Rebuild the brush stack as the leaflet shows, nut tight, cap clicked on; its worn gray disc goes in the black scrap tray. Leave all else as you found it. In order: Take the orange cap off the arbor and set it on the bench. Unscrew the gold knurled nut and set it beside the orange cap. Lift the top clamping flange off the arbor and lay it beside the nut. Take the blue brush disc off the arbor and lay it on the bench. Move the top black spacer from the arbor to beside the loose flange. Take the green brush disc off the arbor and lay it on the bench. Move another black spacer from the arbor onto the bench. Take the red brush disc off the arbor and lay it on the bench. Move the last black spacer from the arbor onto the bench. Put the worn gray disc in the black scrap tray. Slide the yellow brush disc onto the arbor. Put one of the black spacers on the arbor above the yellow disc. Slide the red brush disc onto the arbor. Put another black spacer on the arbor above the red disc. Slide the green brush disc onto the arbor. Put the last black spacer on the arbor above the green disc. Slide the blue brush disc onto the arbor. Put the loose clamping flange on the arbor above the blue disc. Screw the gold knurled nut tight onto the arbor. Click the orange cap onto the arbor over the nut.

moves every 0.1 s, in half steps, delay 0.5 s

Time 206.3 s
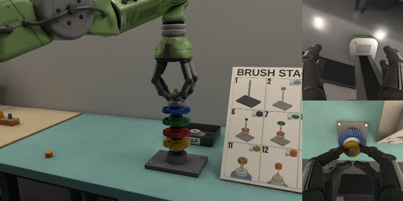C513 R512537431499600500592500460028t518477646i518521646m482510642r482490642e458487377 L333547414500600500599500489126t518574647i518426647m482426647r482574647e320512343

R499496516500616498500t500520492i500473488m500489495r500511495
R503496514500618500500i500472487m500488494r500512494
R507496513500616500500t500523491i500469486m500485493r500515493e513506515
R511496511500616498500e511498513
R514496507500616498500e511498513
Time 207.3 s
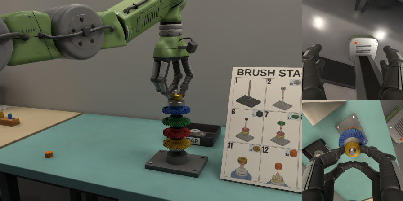C513 R512537439500600500414500449025t518480646i518521646m482505641r482494641e461496384 L333547414500600500599500489126t518574647i518426647m482426647r482574647e320512343

R511498485500616500500e508500497
R509496483500616500500e504500496
R505496480500616500500e501500492
R501498480500616500500e499500490
R497498480498616500500e497502490
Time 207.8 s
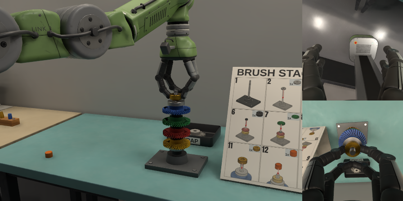C513 R516537439500600500416500554025t518480646i518521646m482505641r482494641e464496385 L333547414500600500599500489126t518574647i518426647m482426647r482574647e320512343

R493496479498616500500e497502490
R489496481500616500500
R487498485500618500500
R485498487500618500500
R483496489500610500500t500517494i500476490m500489495r500511495
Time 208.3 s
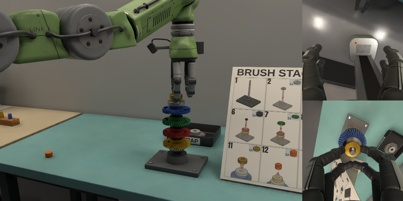C513 R518537434500600500510500599025t519480646i518521646m482505641r482494641e465496383 L333547414500600500599500489126t518574647i518426647m482426647r482574647e320512343

R486498493500574500500t500506498i500491497m500496498r500504498
R494498498t500499500i500501500m500501500r500499500
R504496500498464502500m500501500r500499500
R512498503500408502500t500499500i500502500m500501500r500499500
R514498507502384500500t500499500i500502500m500502500r500498500
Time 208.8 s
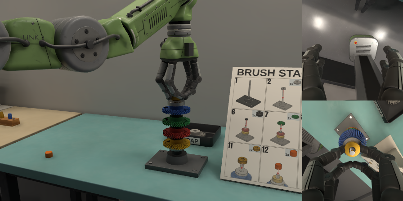C513 R515537431500600501593500535025t519479646i518521646m482505641r482494641e464501381 L333547414500600500599500489126t518574647i518426647m482426647r482574647e320512343

R511498509500382498500t500495499i500505500m500508501r500492501
R507498513500382500500t500492499i500508499m500517503r500483503
R503498514500382500500t500494500i500505500m500518504r500483504
R499496516502382500500t500498500m500514503r500487503
R495496516502384500500t500501501m500508502r500492502
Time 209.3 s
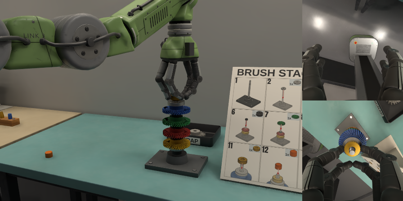C513 R516537431499600500584501555032t519476647i518524647m482507642r482492642e464500381 L333547414500600500599500489126t518574647i518426647m482426647r482574647e320512343

R493496516502384500500
R489498513500382500500
R485498511500382498500m500501500
R483498509502382500500m500501500r500499500
R480498505502384500500
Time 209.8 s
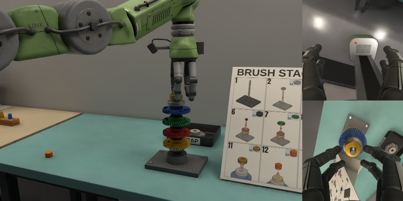C513 R518537435499600499486500599045t519469646i518530646m482527646r482474646e465494383 L333547414500600500599500489126t518574647i518426647m482426647r482574647e320512343

R480496501500384500500e486500497
R480498497500382500500e488504497
R480498493500382500500e486504493
R483496489500382500500e487506491
R485498487500382500500
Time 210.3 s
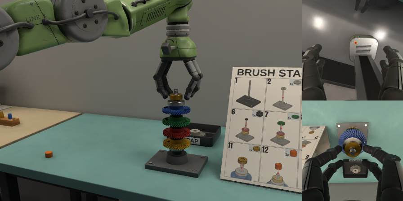C513 R515537439500600500402500520044t519470647i518530646m482530646r482470647e462488384 L333547414500600500599500489126t518574647i518426647m482426647r482574647e320512343

R487498483500382500500e491504487
R489498481500382500500e493510487
R495498482500382500500e495506488
R499498480500382500500e499498490
R503498480500382502500e501498490
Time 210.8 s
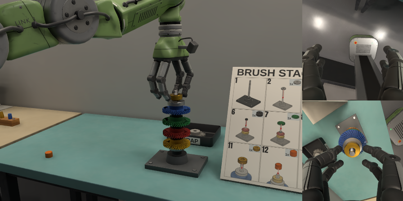C513 R511537438501600500431500428044t519470647i518530646m482530646r482470647e460489382 L333547414500600500599500489126t518574647i518426647m482426647r482574647e320512343

R507498482500382502500t500503500i500497500m500498500r500503500
R511498485500382500500t500509500i500492500m500492500r500508500e506494494
R511498489500390500500t500506500i500495500m500495500r500505500e506500496
R507498492500432500500t500507498i500490498m500490498r500510498e504498498
R500498496500476500500t500514494i500480493m500481493r500520493
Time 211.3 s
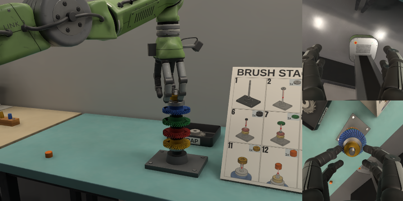C513 R510537433500600500535500406044t519470647i518530646m482530646r482470647e457490379 L333547414500600500599500489126t518574647i518426647m482426647r482574647e320512343

Rt500521491i500471488m500471488r500529488
Rt500522491i500471487m500476489r500524489
R496496498500510500500t499524491i500469486m500485493r500515493
R492496501500550500500i500469486
R488496505500594498500
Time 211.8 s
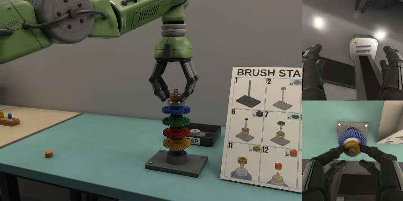C513 R512537431500600500594500466028t519478646i518522646m482517644r482483644e459489377 L333547414500600500599500489126t518574647i518426647m482426647r482574647e320512343

R485496509500614498500
R487498511500616500500
R491498513500616500500
R495496514500618498500
R499496514500618498500
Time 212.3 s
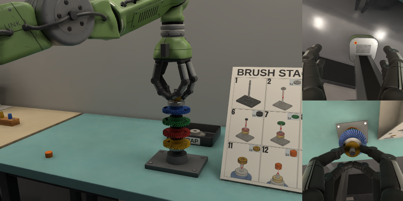C513 R511537431500600500582500443026t518479646i518521645m482506640r482495640e458490377 L333547414500600500599500489126t518574647i518426647m482426647r482574647e320512343

R503498514500618500500e511506517
R507496513500618500500e511496515
R509496511500618500500e511496515
R514496507500616500500e511496513
R514496503500616500500e513500511
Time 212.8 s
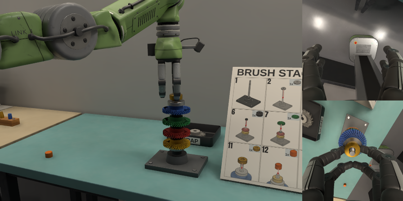C513 R509537436500600500485500401026t518479646i518521646m482506640r482495640e459496381 L333547414500600500599500489126t518574647i518426647m482426647r482574647e320512343

R514496499498618498500t501523490i499468485e513502509
R516496497498618498500i499468485e514502507 Le500498502
R515496493500618500500i499468485e514500503
R513496489502618500500i499468485e508498499
R511496485500618498500i498468485e504496494
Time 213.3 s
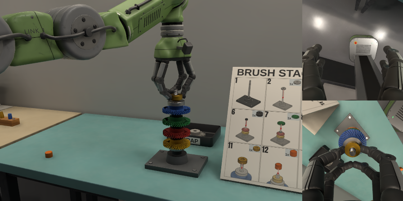C513 R513537439500600500402500480026t517480646i518521646m482506640r482495640e463496385 L333547414500600500599500489126t518574647i518426647m482426647r482574647e320512343

R507496482500616500500i498468485e502498494
R505496480500616500500i498468485e503502492
R501496480500618500500i498468485e503502490
R497496480498618500500i498468485e499500490
R493496479500616500500i498468485e493498489 Le500502502
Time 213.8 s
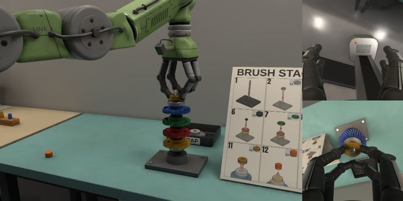C513 R517537438500600500431500572026t518480646i518521646m482506640r482495640e465496385 L333547414500600500599500489126t518574647i518426647m482426647r482574647e320512343

R489496481500616500500i498468485
R487496485500618500500i498468485
R483496489500618500500i498468485
R483498491500610500500t501517493i498476490m500489495r500510495
R486498495500578500500t501506498i499490497m500496498r500504498
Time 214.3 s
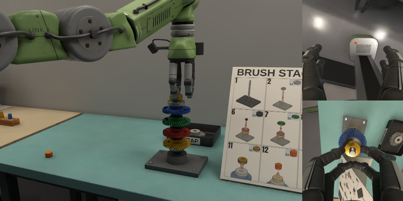C513 R518537433499600500534500594026t518480646i518521646m482506640r482495640e465497383 L333547414500600500599500489126t518574647i518426647m482426647r482574647e320512343

R490498503500538502500t501500500i500502500m500501500r500499500
R493500508500514502500t501499500i500503500m500501500r500499500
Rt501499500i500503501m500502500r500499500
Rt500499499i500502500m500502500r500498500
R498496498t500495499i500506500m500508501r500492501
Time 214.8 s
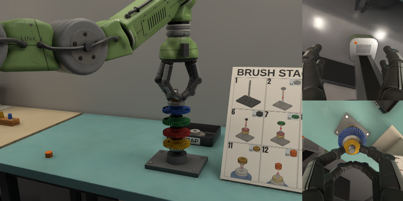C513 R515537429500600500598500518024t517479646i518519645m482506640r482495641e463502380 L333546414500600501599500489126t518574647i518426647m482426647r482574647e320512343

Rt501492500i500508500m500516504r500483504
Rt501495500i500506500m500517504r500482504
Ri500502501m500513504r500486504
Rm500508502r500492502
hold
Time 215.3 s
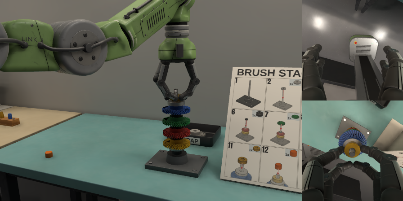C513 R514538431499600500600501507032t518476646i518524646m482509641r482492641e463503380 L333547414500600500599500489126t518574647i518426647m482426647r482574647e320512343

R498494498
R496474498r500499500
R496454498
R494438498500496500500r500499500
R486434501500492500500
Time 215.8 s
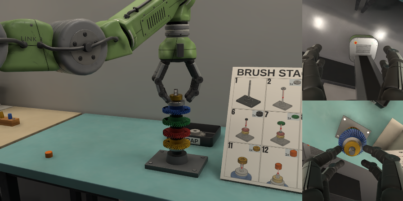C513 R514537430499600500600501507044t519470646i518530647m482528646r482472646e463502380 L333547414500600500599500489126t518574647i518426647m482426647r482574647e320512343

R457456509500482500500
R427486515500472500500
R413512518498466500500
R410528522498464500500t500502500i500496499m500498500r500502500
R412538522500464500500t500504500i500495499m500496500r500504500
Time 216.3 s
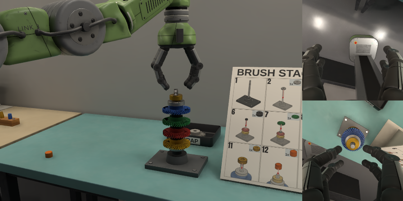C513 R514527430499600501600500510043t519470646i518530647m482529646r482471646e463494380 L333547414500600500599500489126t518574647i518426647m482426647r482574647e320512343

R412544520500464502500i500496500
R414546520500466502500i500495499m500496499r500504499
R416546520500466502500t500510498i500485496m500486496r500515496
R416546520500464502500t500502500i500496499m500497500r500504500
R414546520500464502500t500499501i500504502m500503502r500497502
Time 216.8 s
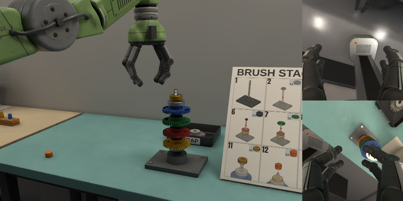C513 R493528436500600500593500537041t519471646i518528647m482528646r482471646e451492379 L333547414500600500599500489126t518574647i518426647m482426647r482574647e320512343

R414546520500466500500i500508502
R414546522500466500500
R416546522500464500500t500499500i500502500
R414546522502464502500
R414546522502466502500
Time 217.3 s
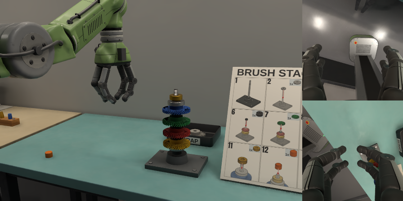C513 R470541442500600500575500566023t519478646i518518645m482519645r482481645e439503377 L333547414500600500599500489126t518574647i518426647m482426647r482574647e320512343

R414546522500466500500
R414546522500464500500
R416548522502466502500
R425552519502470502500
R435556518502472502500
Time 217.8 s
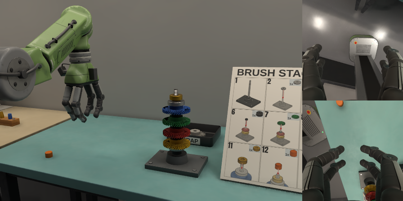C513 R447554448500600500549500587033t519475647i518524646m482524647r482475647e430513377 L333547414500600500599500489126t518574647i518426647m482426647r482574647e320512343

R457554511502482502500
R480544503502492500500
R494524498
R500506498
hold
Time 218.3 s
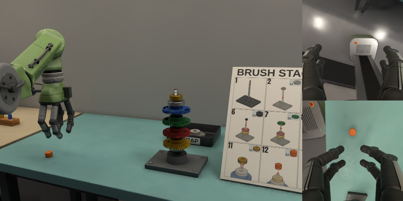C513 R425568455500600499520501598033t519475646i518524646m482524647r482475647e422520379 L333547414500600500599500489126t518574647i518426647m482426647r482574647e320512343

hold
hold
hold
R502500498
R502502498
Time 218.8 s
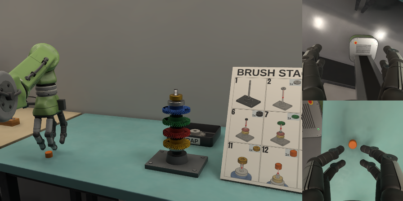C513 R420576456500600499514500599033t519475646i518524646m482524647r482475647e419524380 L333547414500600500599500489126t518574647i518426647m482426647r482574647e320512343

hold
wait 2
R500514498
R500532498t500503500i500498500m500497500r500504500
R500536498t500508500i500492500m500491500r500509500
R500530498t500512500i500489500m500488500r500512500
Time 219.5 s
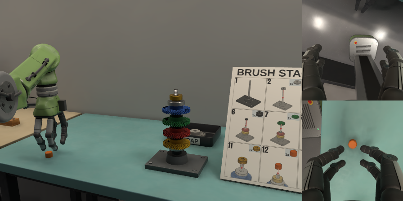C513 R421576456500600500514500599033t519475646i518524646m482524647r482475647e420524380 L333547414500600500599500489126t518574647i518426647m482426647r482574647e320512343

R500518498t500501500i500498500m500497499r500503499
Rt500504498i500493498m500493497r500508497
Rt500507497i500489496m500490496r500511496
Rt500509497i500487496m500489496r500512496
Rt500509497i500488496m500492497
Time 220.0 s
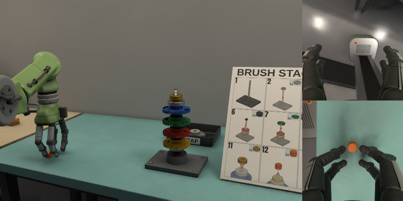C513 R421583456500600499514501599024t519481647i518520646m482519647r482480647e420526379 L333547414500600500599500489126t518574647i518426647m482426647r482574647e320512343

Rt500509497i500487495m500495498r500505498
hold
Rm500496499
R500494498
R502474498
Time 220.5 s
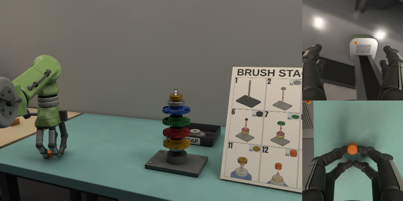C513 R421584456500600500514500599017t519484646i518516646m482507643r482494643e420526379 L333547414500600500599500489126t518574647i518426647m482426647r482574647e320512343

R506452496500502500500
R525438492500506500500
R547434487500508500500
R567438483500510500500
R582444478498514500500
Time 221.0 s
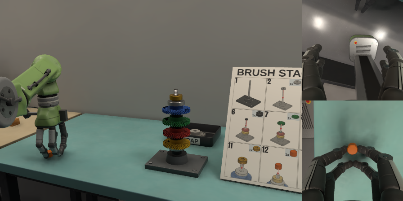C513 R421583456500600500514500599016t519484646i518516646m482507643r482494643e420526379 L333547414500600500599500489126t518574647i518426647m482426647r482574647e320512343

R590448476498514500500
R590448478498514500500
R588448478498516500500
R588446476500516500500
R588446476500514500500
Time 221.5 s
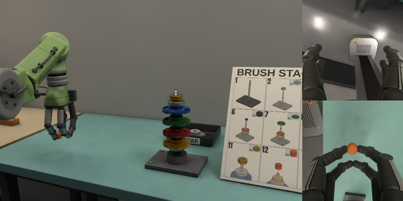C513 R432567453500600501521499598016t519484646i518516646m482507643r482494643e423522378 L333547414500600500599500489126t518574647i518426647m482426647r482574647e320512343

R588446476498514498500
R586448478498514498500
R586448478498514500500
R586448476500514500500
R586446476500514498500
